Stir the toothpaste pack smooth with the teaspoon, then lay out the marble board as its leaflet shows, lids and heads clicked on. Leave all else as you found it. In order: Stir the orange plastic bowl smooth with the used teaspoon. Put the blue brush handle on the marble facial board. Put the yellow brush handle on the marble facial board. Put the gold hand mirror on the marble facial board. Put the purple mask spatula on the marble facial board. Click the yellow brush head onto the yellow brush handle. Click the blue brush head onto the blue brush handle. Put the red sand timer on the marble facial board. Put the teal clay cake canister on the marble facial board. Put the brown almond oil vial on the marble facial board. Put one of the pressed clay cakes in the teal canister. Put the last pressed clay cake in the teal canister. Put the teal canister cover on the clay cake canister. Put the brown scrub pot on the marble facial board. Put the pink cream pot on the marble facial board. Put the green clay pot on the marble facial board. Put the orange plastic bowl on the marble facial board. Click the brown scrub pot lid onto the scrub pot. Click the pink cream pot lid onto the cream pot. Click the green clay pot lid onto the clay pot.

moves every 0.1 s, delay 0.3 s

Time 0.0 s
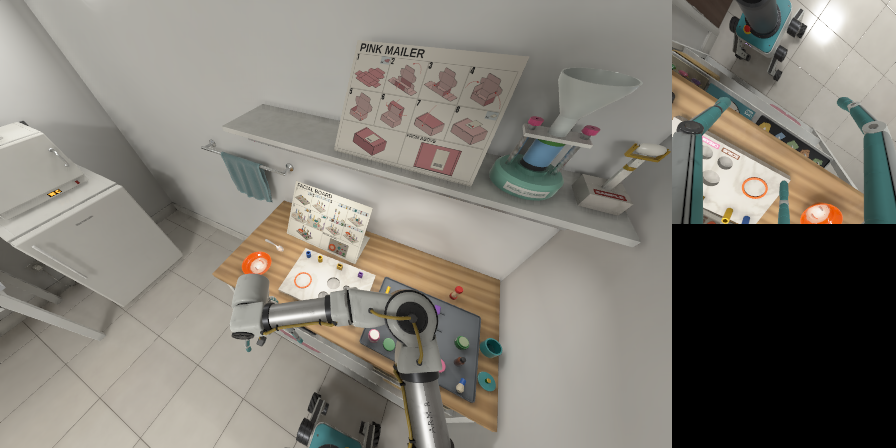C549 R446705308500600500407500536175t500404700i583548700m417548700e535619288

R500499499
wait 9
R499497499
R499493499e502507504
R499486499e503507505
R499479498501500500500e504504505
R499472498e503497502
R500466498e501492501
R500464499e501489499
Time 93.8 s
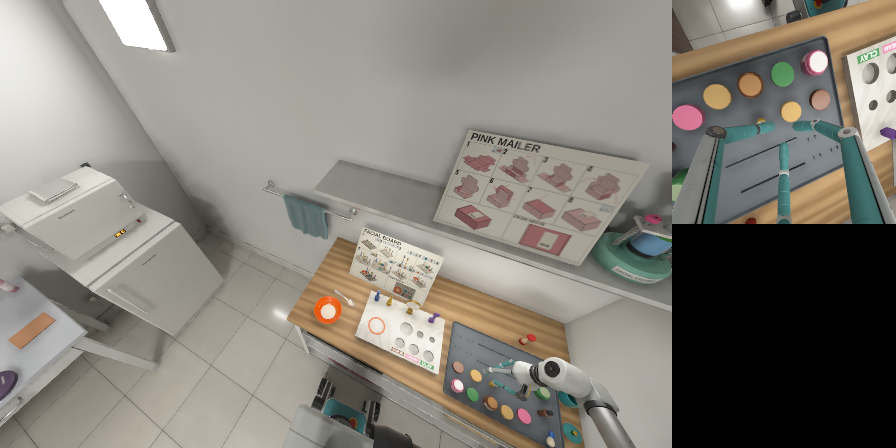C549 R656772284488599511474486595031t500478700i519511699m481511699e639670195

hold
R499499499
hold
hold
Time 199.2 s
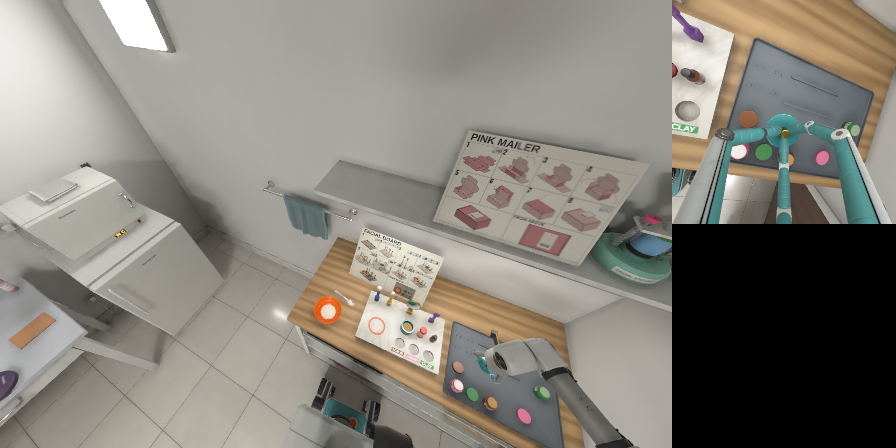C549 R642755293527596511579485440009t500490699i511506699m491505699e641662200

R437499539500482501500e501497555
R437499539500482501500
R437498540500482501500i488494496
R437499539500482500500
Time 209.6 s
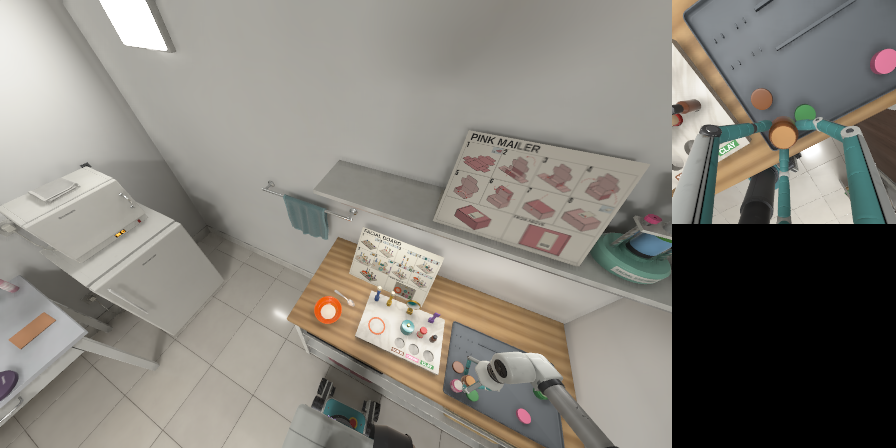C549 R625770281500600500506500400038t500473699i522513699m479512699e640664198

R436498542
R435499542
R435499542
R435500542500500501500e485505573
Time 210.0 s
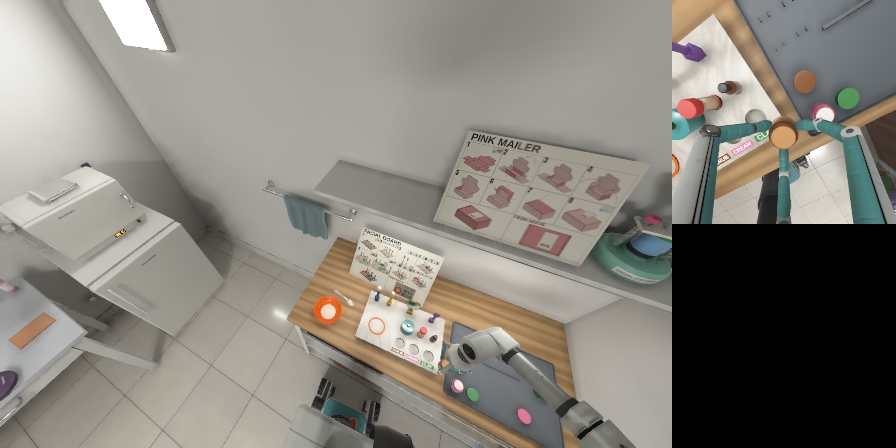C549 R606770294500600500506500400038t500473699i522513699m479512699e643664218

R437502541e481508570
R442512537e477511566
R451523532
R466528522
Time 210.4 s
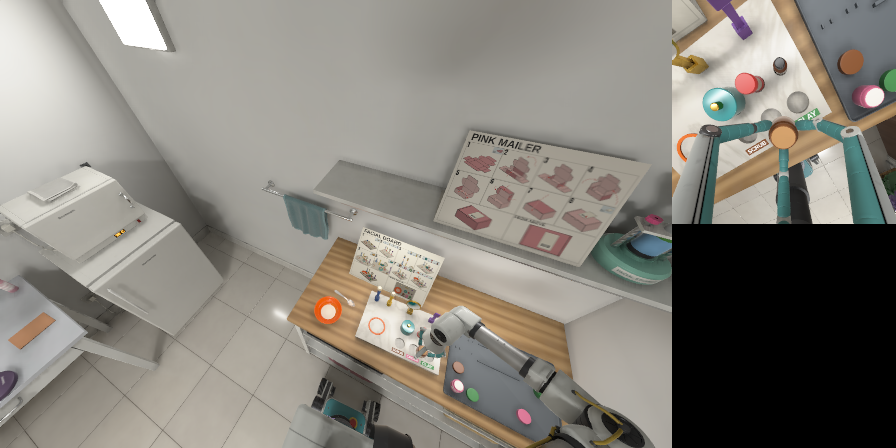C549 R586770307500600499506499400038t500473699i522513699m479512699e641667241

R480526512
R491517504
Ri484489495m517490494
R498503500
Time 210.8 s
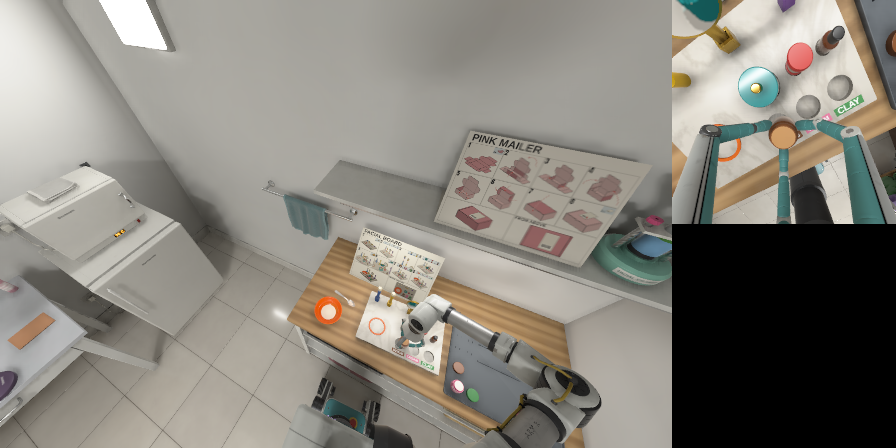C549 R572777316499600499506499400038t500473699i522513699m479512699e634671260

hold
hold
hold
hold
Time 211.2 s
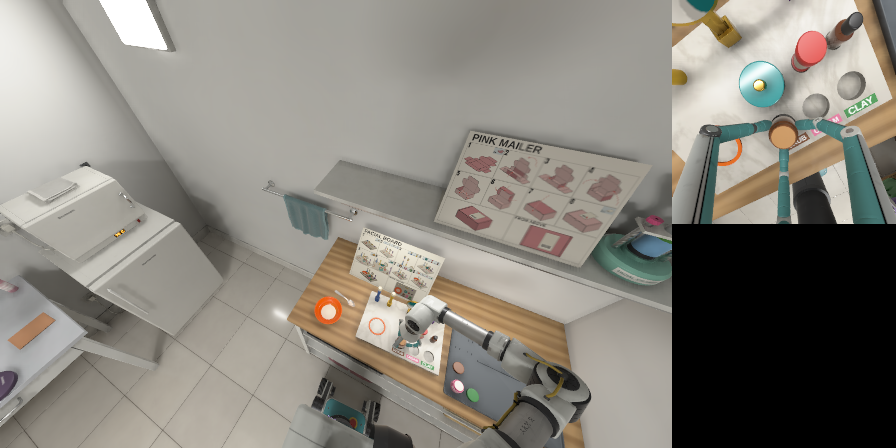C549 R571780317499600499506499400038t500473699i522512699m479512699e632673263

R499500499500500499500
R499503499499500498500
R499505499
R499506499
R499506500
R499506499
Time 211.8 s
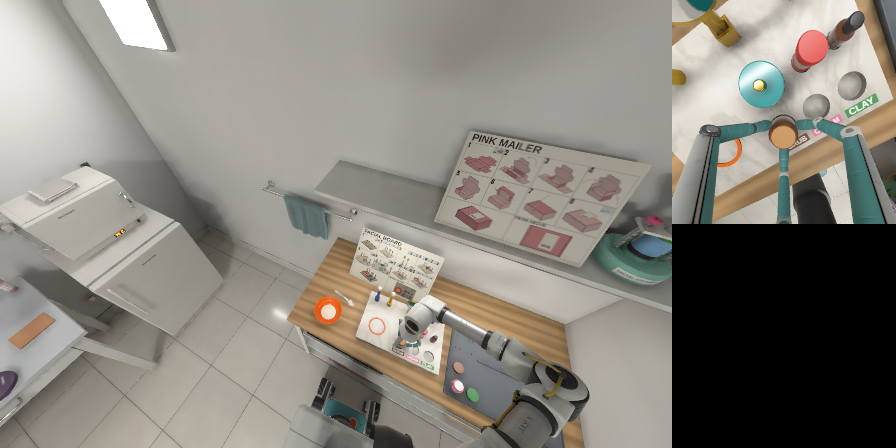C549 R571781317500600499506499400038t500473699i522512699m479512699e632674263

R498507499
R498506499
R498504500
R499502500
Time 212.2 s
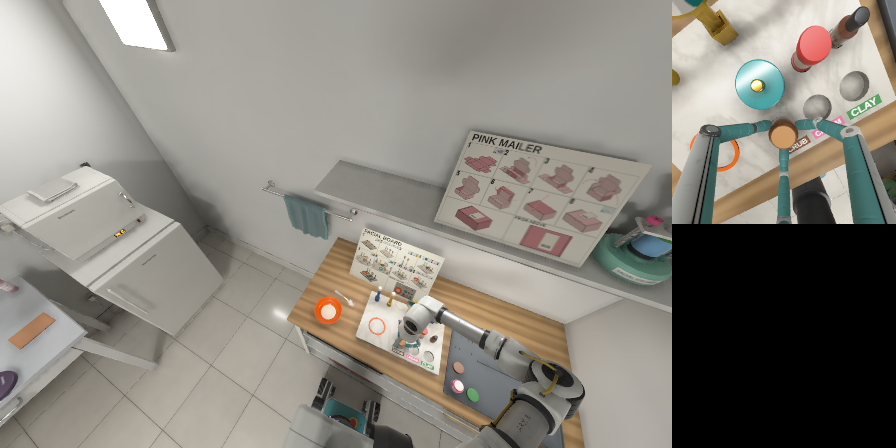C549 R571783317501600498506498400038t500473699i522512699m479512699e631675264

hold
Ri483490495m516488495
hold
hold
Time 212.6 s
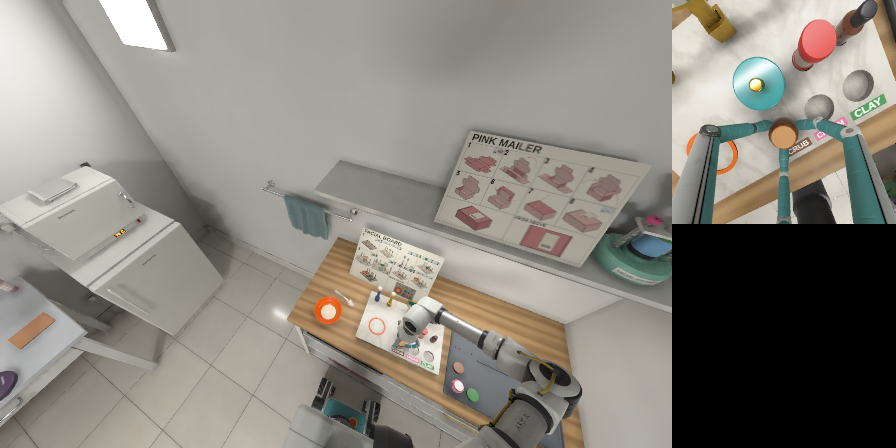C549 R571785317501600498506498400038t500473699i522512699m479512699e631676265

R499499499t500506499i492495498m509494498
R499498499t500501500i501500500m501500500
Rt500499500m500501500
Rt500499500i501501500m499501500
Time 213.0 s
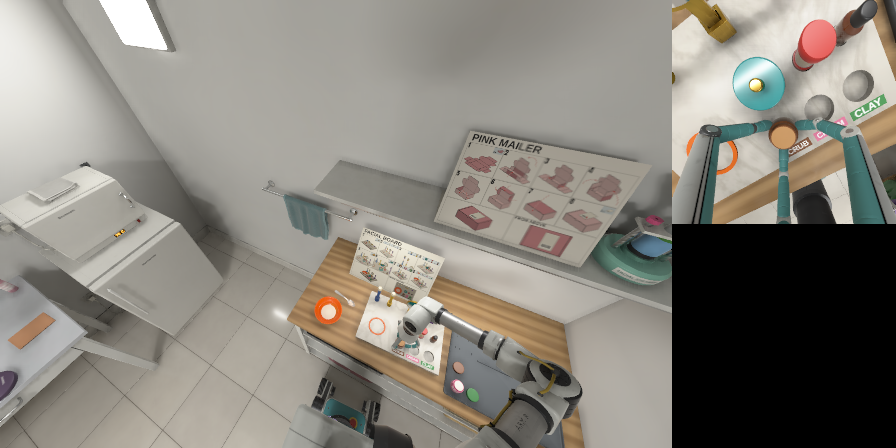C549 R571785317501600499506498400038t500473699i522513699m478512699e631676265

Rt500498500i501501500m498501500
R499497500t500497500i502501500
R499492500t500497500i503501500m497501500
R500484498500501500500i503501500m496502500
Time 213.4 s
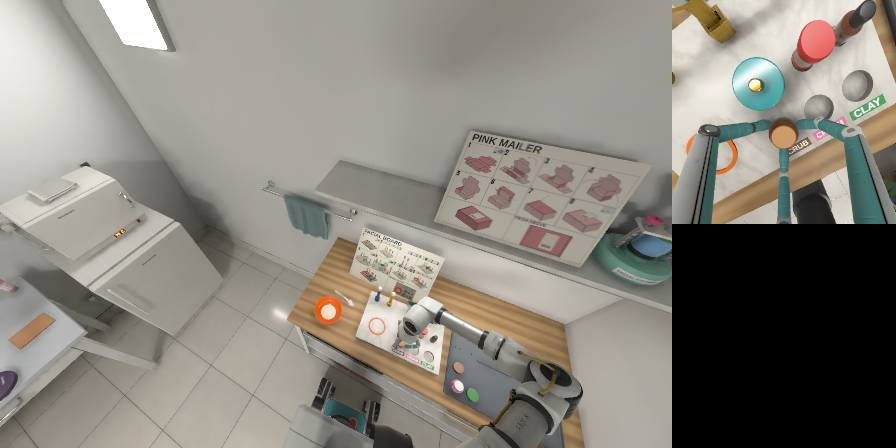C549 R571785317501600498506498400042t500471699i524514699m477514700e631676265

R509476491500504500500t500498500i503502500m495503499
R521471482500507500500m497502500
R536476470501511500500m498501500
R546484462501514500500i501501500e525485437
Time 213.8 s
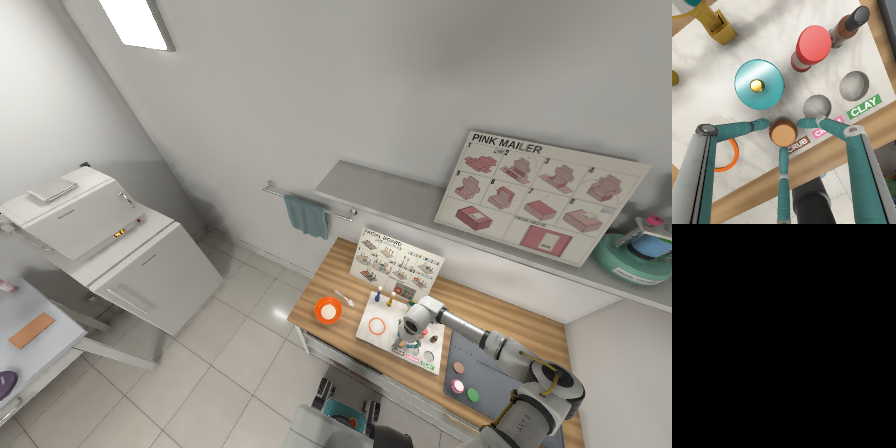C549 R571782317501600498506498400050t500468699i527515699m473515700e631675264

R552492456501516500500
R555495454500516500500t500499501
R556496454500516500500
R557496454500516500500
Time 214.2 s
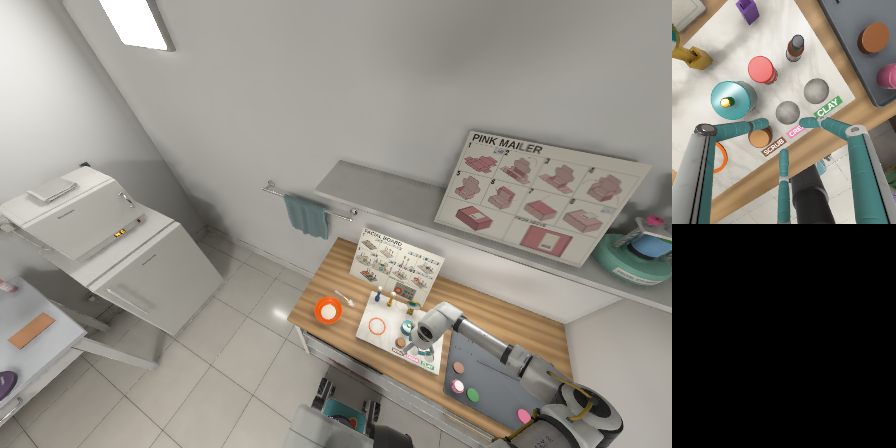C549 R583776308500600499494499400054t500467699i529517699m471517700e638671251

R556497454500516499500
R556497454500516499500
R554498455500516499500
R550499458500515500500
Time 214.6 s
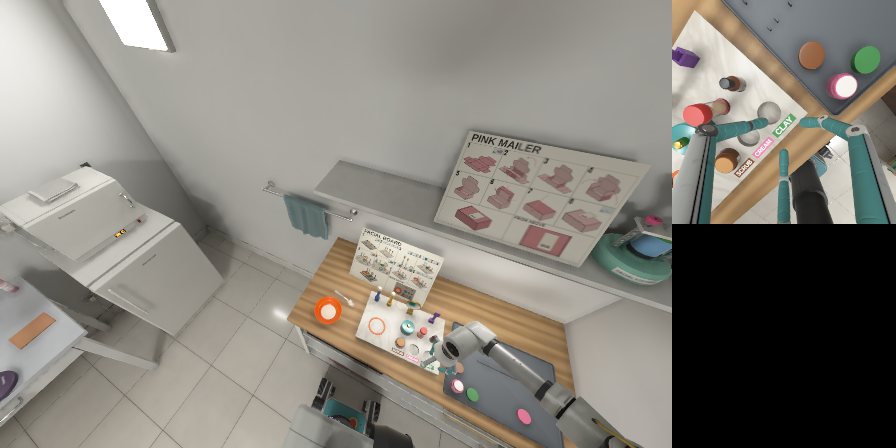C549 R600775295500600500477500403055t500466700i529517699m471517700e643668228

R538504467500512500500
R525508479500509500500
R512507490
R505504496
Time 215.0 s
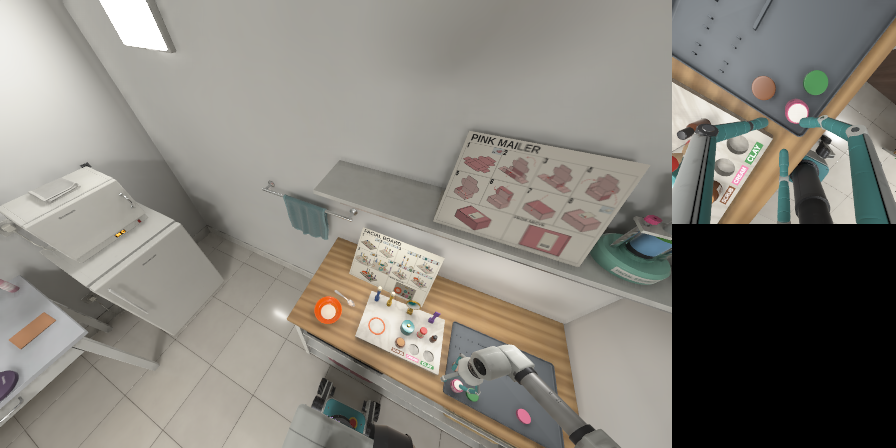C549 R617775281500600500461500408055t500466700i529517699m471517700e642666206

hold
hold
hold
hold
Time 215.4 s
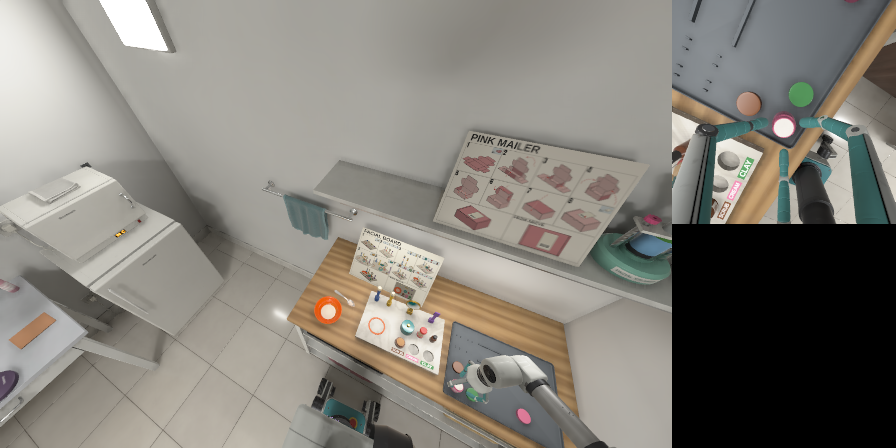C549 R622777278500600500455500411055t500466700i529517699m471517700e641665200

R498506500
R498513500
R498520499
R498522499
R499519499
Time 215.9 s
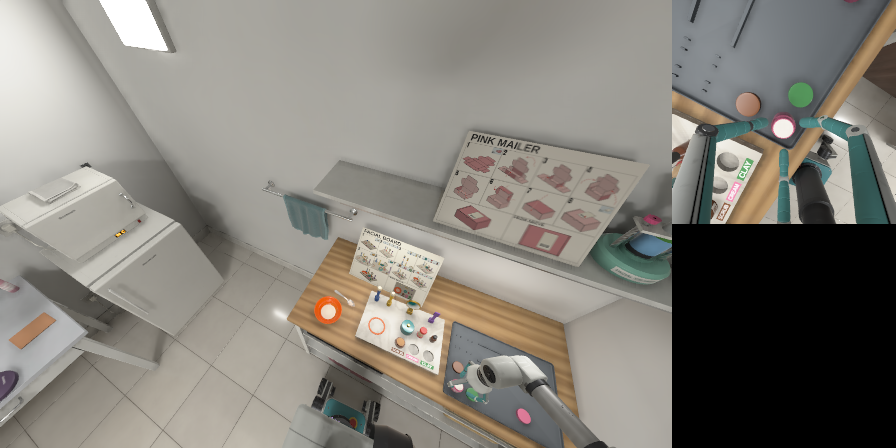C549 R622778278500600500455500411055t500466700i529517699m471517700e641665200

R499513499
hold
hold
hold
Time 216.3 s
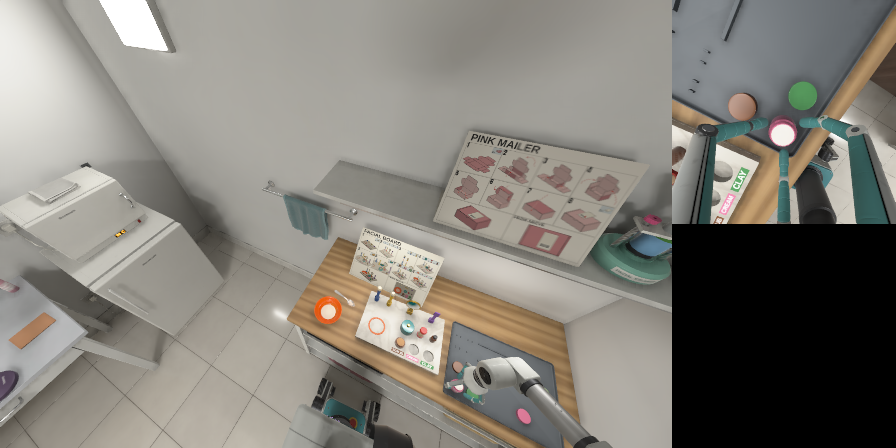C549 R622785277500600500455500411055t500466700i529517699m471517700e641667203

Rt500504500i498499500m503499500
Rt500506500i496497500m505497500
Rt500506500
Rt500506500i496498500m505497500
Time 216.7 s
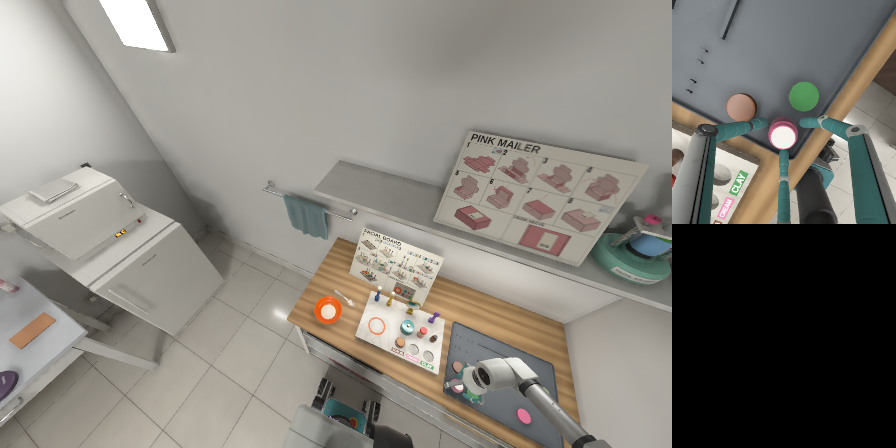C549 R622786278500600500455500411055t500466700i529517699m471517700e641667204

Rt500506500i496498500m505497500
Rt500501500i496498500
Rt500502499i499499500m502499499
Rt500508498i492496498m508495498
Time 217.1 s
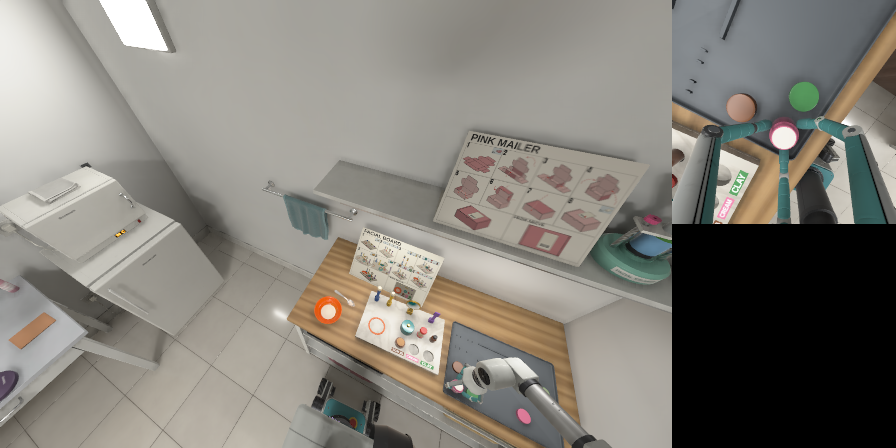C549 R622786278500600500455500411042t500473700i525514699m476514700e641667204

Rt500514496i486493496m514491495
Rt500516496i482490494m519488494
Rt500512496i485491495m516490494
Rt500509498i488492496m513492496
hold
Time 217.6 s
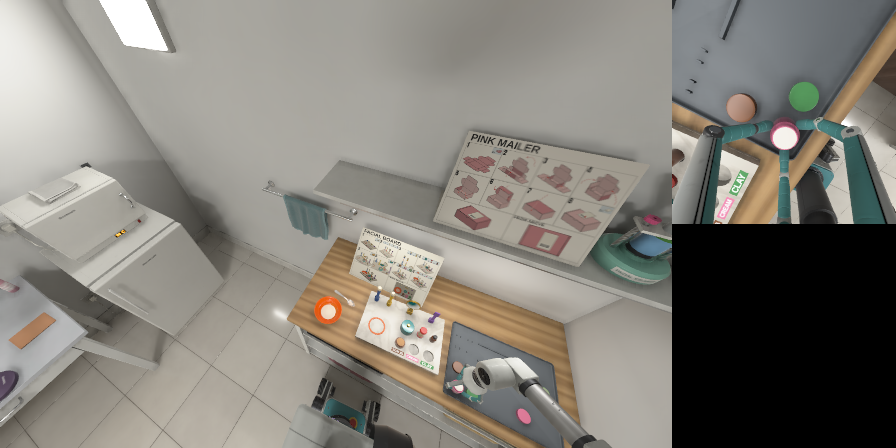C549 R622786278500600500455500411039t500475700i523514700m477514700e641667204

hold
R498492500500499499500
R497486501
R489477508500497500500
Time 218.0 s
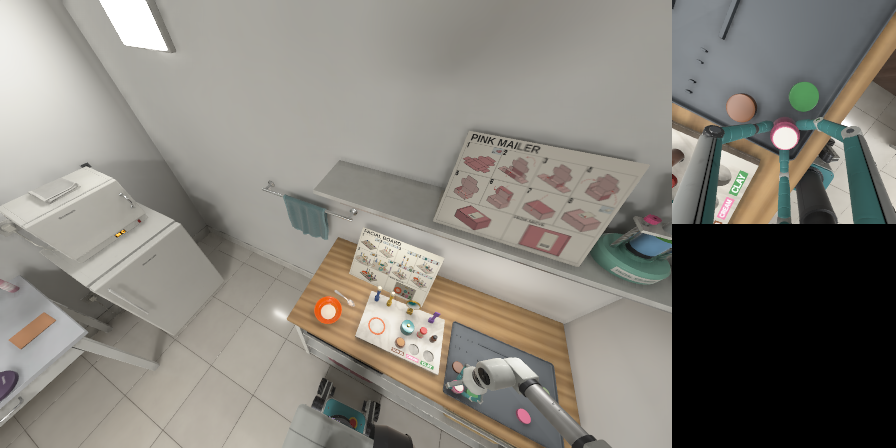C549 R622786278500600500455500411039t500475699i523514699m478513699e641667204

R480474517500495500500e503494512
R467478529499492500500e505497531
R458486539499491500500
R451493545499491500500t500512497i486492496m514491496
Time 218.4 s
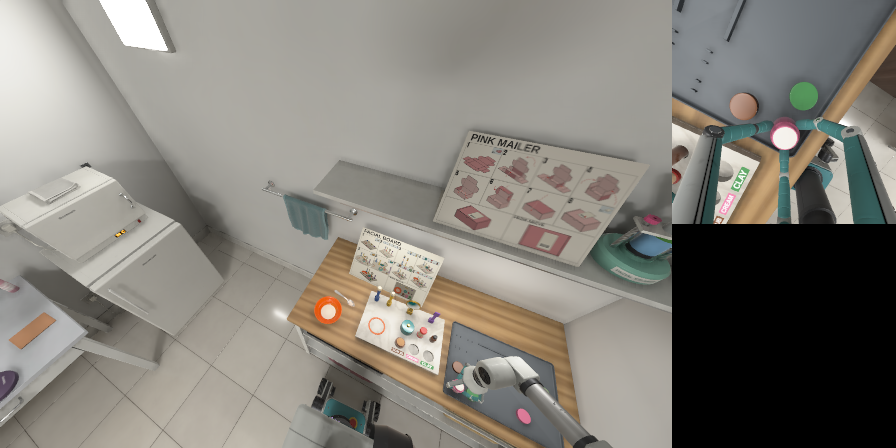C549 R622783278501600500456500410039t500475699i523513699m478513699e641667203

R449497547499491500500t500513497i484491495m516490495
R448498547499491500500t500510497i488493496m513492496
R448499547500490500500
R449500545500491500500e489507565
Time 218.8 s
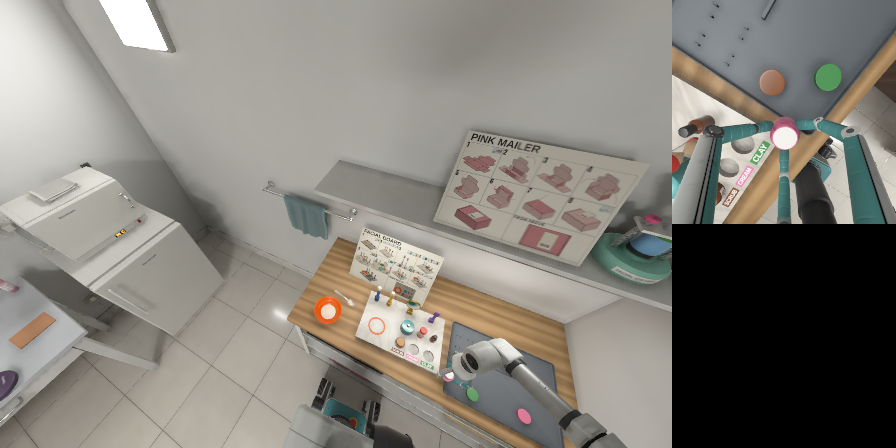C549 R611777289500600499464500407038t500475699i523513699m478513699e643666216

R453501542500491501500e487505559
R464505532500493501500e488506545
R476508520
R488508509
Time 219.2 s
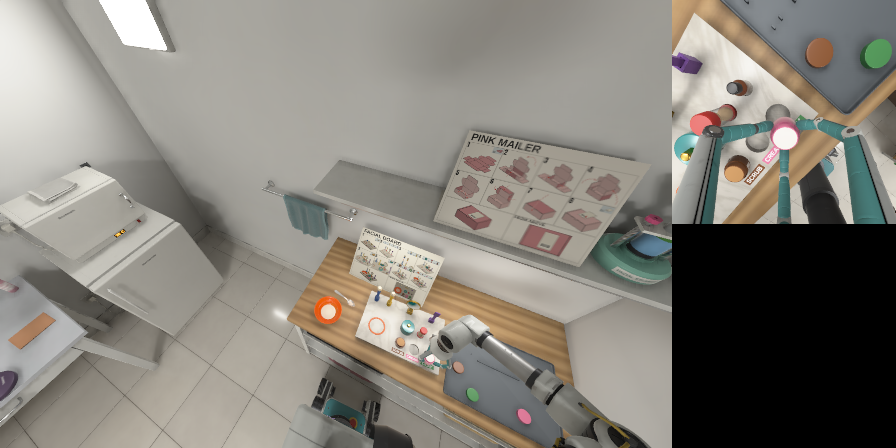C549 R595777303501600498474499403038t500476699i523514699m478513699e641669238

R495504503501499500500
hold
hold
hold
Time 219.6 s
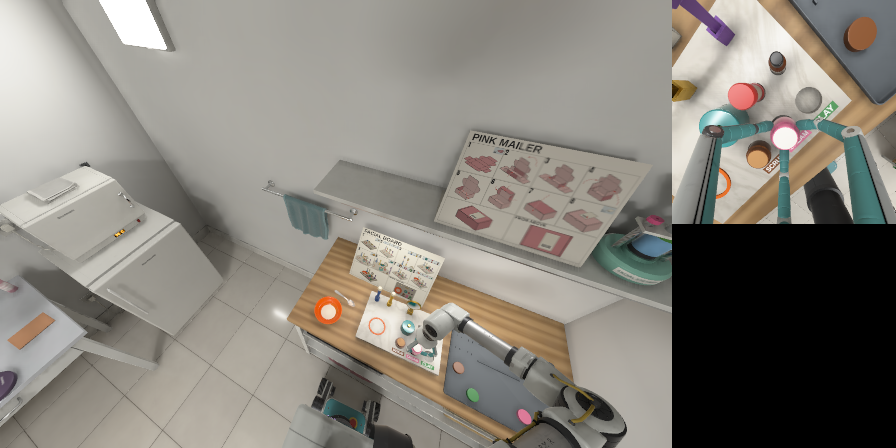C549 R586780311500600498480498402038t500476699i523514699m478513699e638671250

R499500499
R499501499501500502500
R499503500502500502500
R499505500
R499506500501500501500
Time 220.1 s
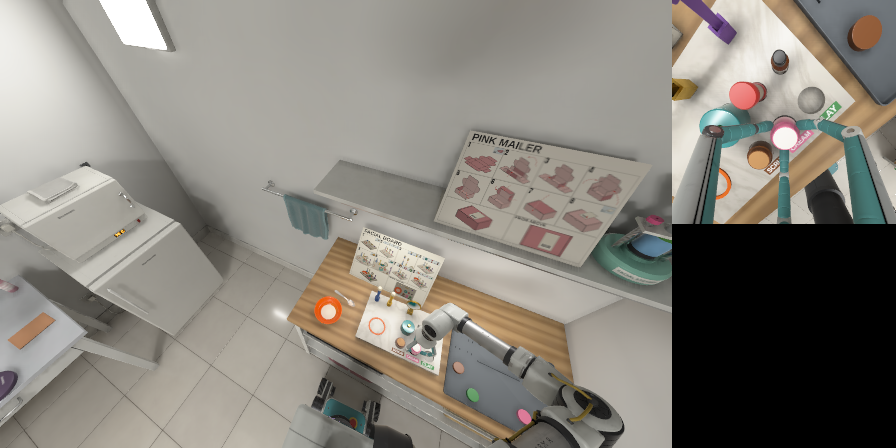C549 R586780311500600499480499402038t500476699i523514699m478513699e638671250

R499506500
R499506499
R499506499
R499505499
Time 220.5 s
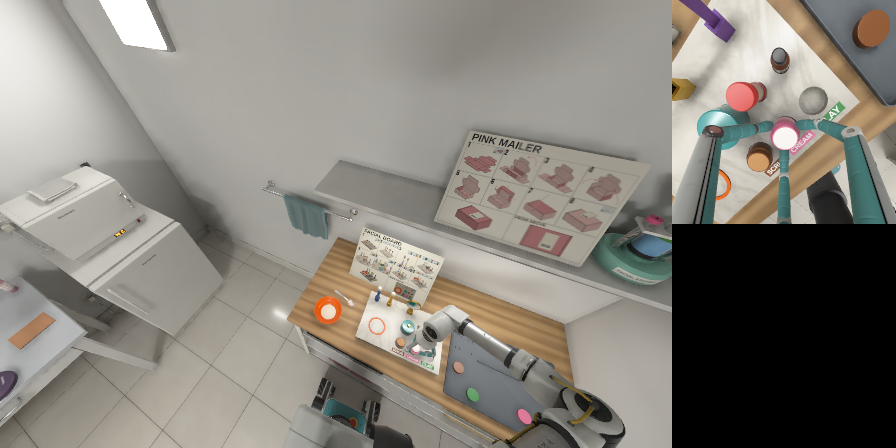C549 R586782312498600500480500402038t500476699i523514699m478513699e638672249

hold
hold
hold
hold
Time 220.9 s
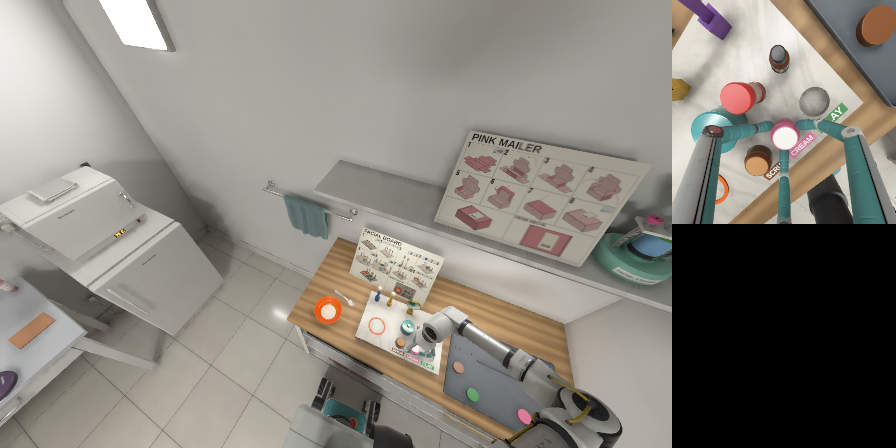C549 R586784312498600500480500402038t500476699i523514699m478513699e638673249

hold
Rt500509498m513493496
Rt500504499i494496498m506497498
Rt500499500i500500501m499500500
Ri501501500m499500500
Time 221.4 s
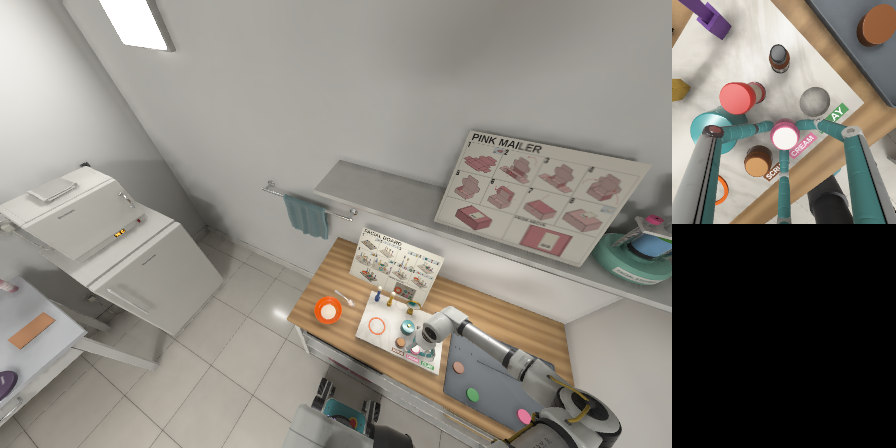C549 R586785312498600500480500402038t500476699i523514699m478513699e638673250

Rt500499500i501501500m499500500
Rt500498500i502501500m499501500
R498497499t500497500i503501500m497502500
R498491499t500495500i504502500m496502500
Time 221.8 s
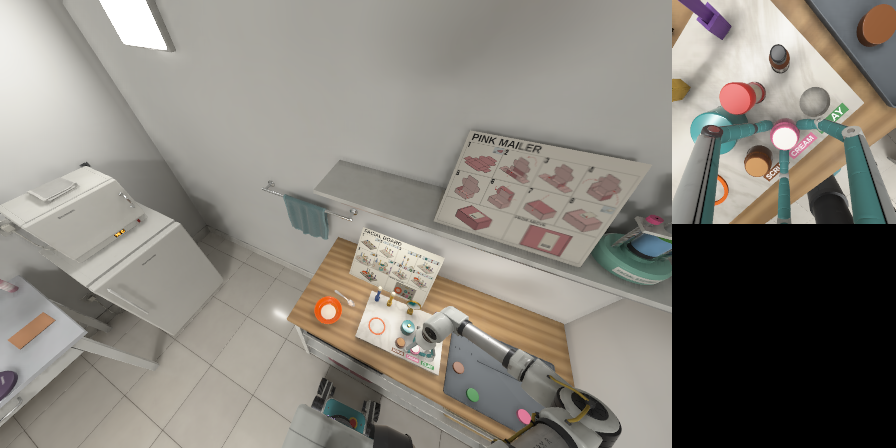C549 R586785312498600500480500402042t500474699i524515699m476514700e638673250

R499483499500501500500t500497500i502501500m498501500
R504468498500506500500t500496500i502501500m497501500
R513458495500512500500
R530461489500519500500
R547473483499524500500e512485452
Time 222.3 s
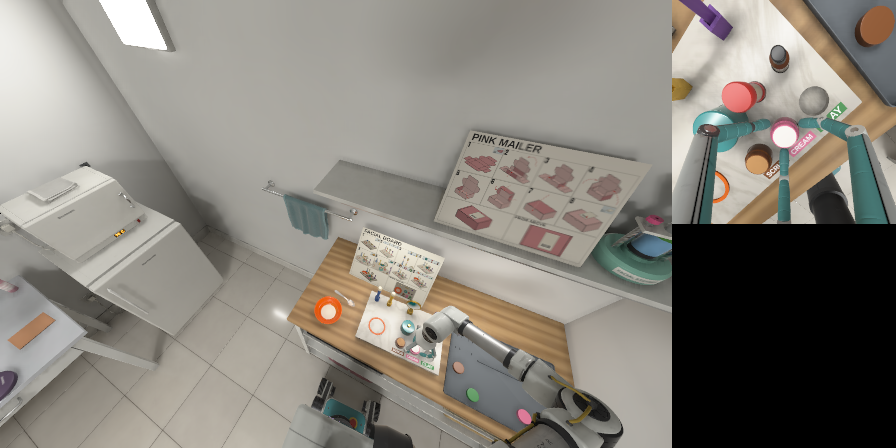C549 R586783312498600500480500402051t500469699i528516699m472516700e638673249

R559485479499527500500e510490448
R566493477499528499500e508492447
R567497476500528499500e505495449
R568498476500528499500
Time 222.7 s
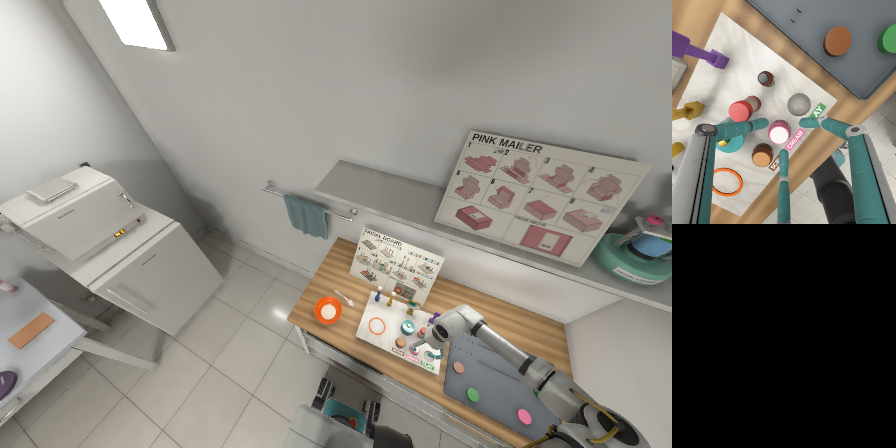C549 R594772309498600501464500407054t500467699i529517699m470517700e641668239

R568498476500528499500
R568498477500528499500
R568498477499529499500
R568499476499529499500
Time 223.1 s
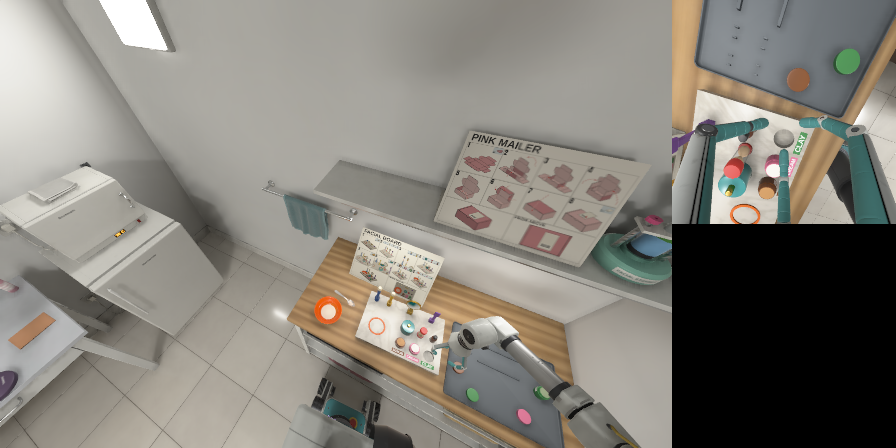C549 R614770302498600501438499422054t500467699i529517699m470517700e643666224

R568499476499528499500
R568498476500528499500
R568498476500528499500
R568498476500528499500
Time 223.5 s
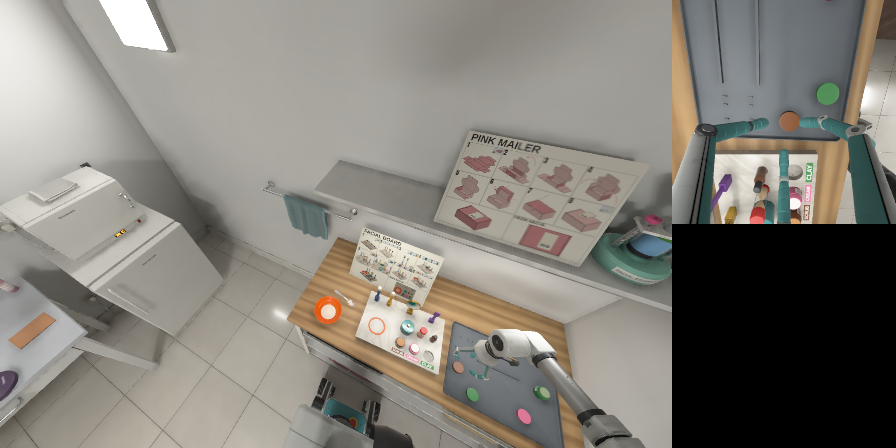C549 R636770296499600500417499445054t500467699i529517699m470517700e643665212

R568498476500528499500
R568498476500528499500
R568498476500529499500e501499503
R568498476500529499500
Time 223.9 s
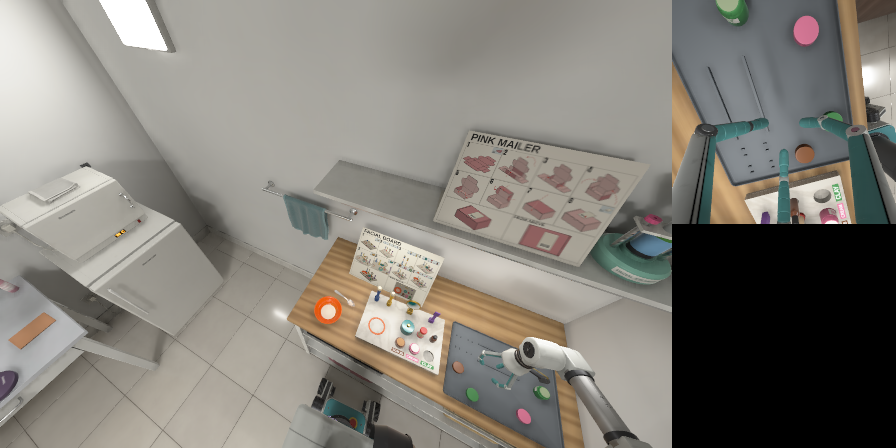C549 R658770288499600500404499472054t500467699i529517699m470517700e642665206

R568498476499528499500
R567499476499528499500
R563504478499527499500
R556510480500526498500
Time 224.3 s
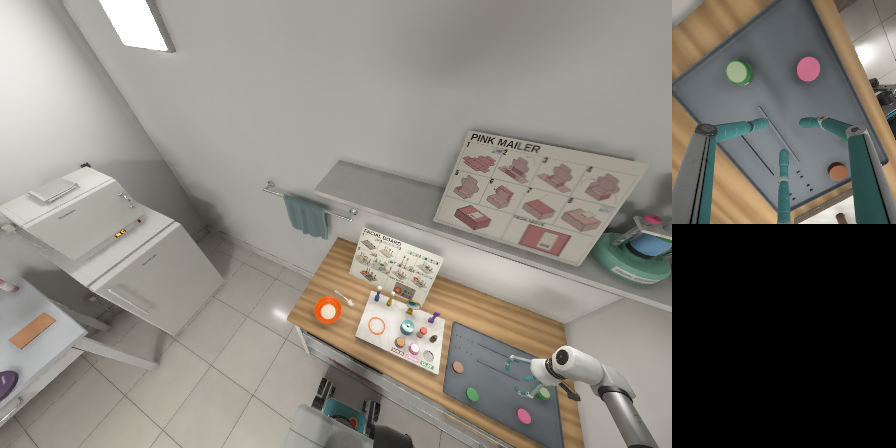C549 R679770281499600501400499503054t500467699i529517699m470517700e642665206

R539515486500520498500
R521517491500514498500
R507513496500508499500
hold
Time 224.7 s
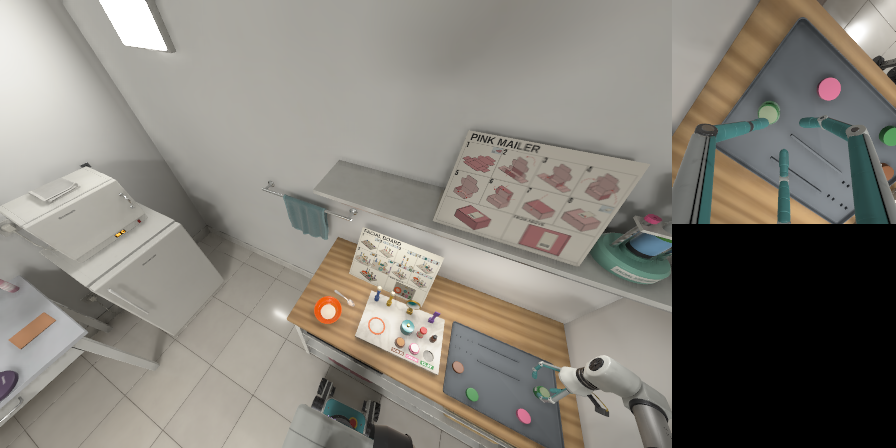C549 R700772274499600500405499532054t500467699i529517699m470517700e642667213

hold
R498499499
hold
hold
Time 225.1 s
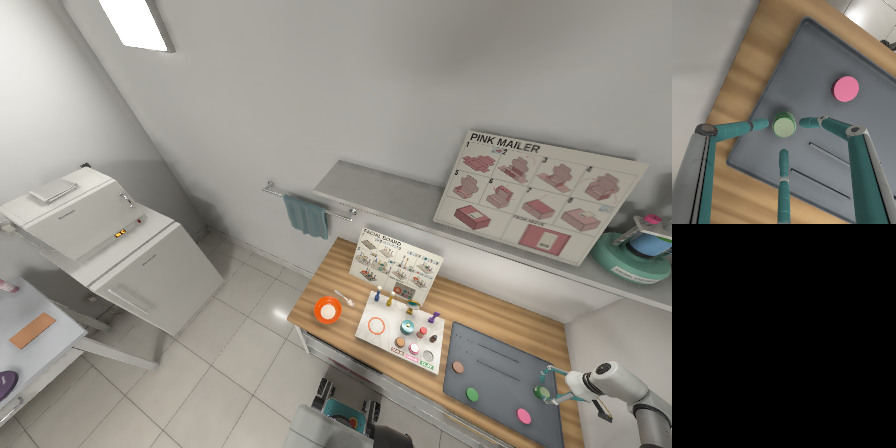C549 R706777272500600500410500544054t500467699i529517699m470517700e642670217

hold
hold
R497497499
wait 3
R497504499
R497511499
R496518498
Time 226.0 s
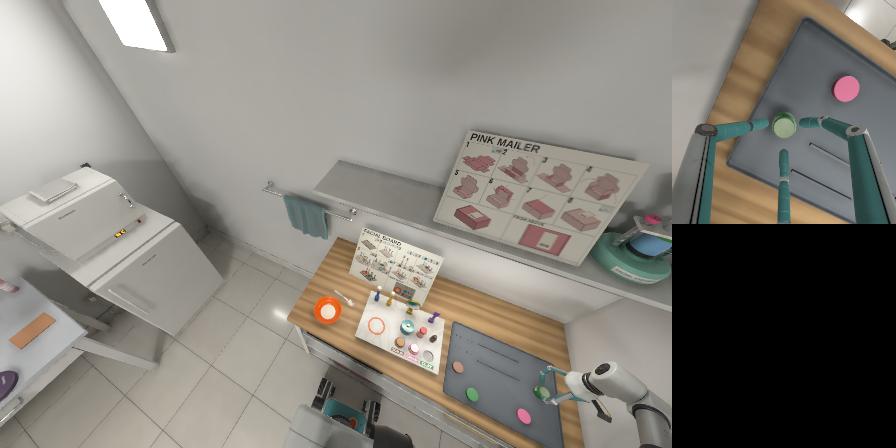C549 R706777272500600500410500544054t500467699i529517699m470517700e642670217

R497521499
R497517499
R498512499
hold
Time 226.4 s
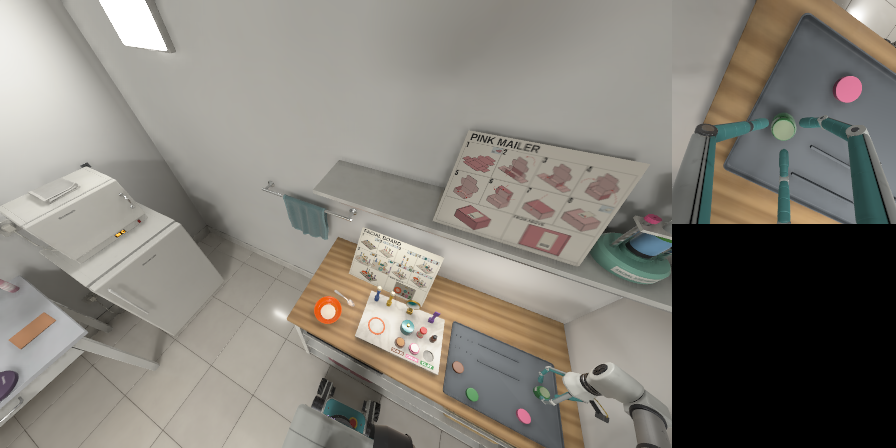C549 R705780272500600500410500544054t500467699i529517699m470517700e642671218

R498501499
hold
Rt500502500i498499500m503499500
Rt500504500i496498500m505497500
